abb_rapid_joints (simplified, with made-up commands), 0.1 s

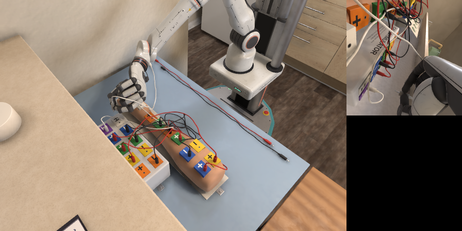R joints 16 23 103 97 66 129, 829 -24 215, 99 -6 -16, 8 99 10, 0, tips 22 53 155, 26 78 158, 9 64 88, -14 62 79, -31 60 72. Torso joints 361. Base. Camera 1013 553 860, -39 -48 -79, -74 67 -3
MoveAbsJ [15.8,23.3,103.5,96.6,65.6,129.2], v10, fine, tool0;
g_MoveTo 0.0;
Set_thumb [22.2,53.4,155.3];
Set_index [25.9,78.2,157.8];
Set_middle [9.5,64.2,88.4];
Set_ring [-14.2,61.5,79.2];
Set_little [-31.5,59.7,71.7];
Set_torso [361.4];
Set_base [0.0,0.0,0.0];

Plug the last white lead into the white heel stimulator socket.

MoveAbsJ [15.7,23.6,103.5,96.3,65.1,129.7], v20, fine, tool0;
g_MoveTo 0.1;
Set_thumb [25.3,64.3,150.2];
Set_index [27.8,67.7,151.6];
Set_middle [9.5,64.2,88.6];
Set_ring [-14.2,61.4,78.5];
Set_little [-31.7,59.8,71.0];
Set_base [0.2,0.0,0.0];
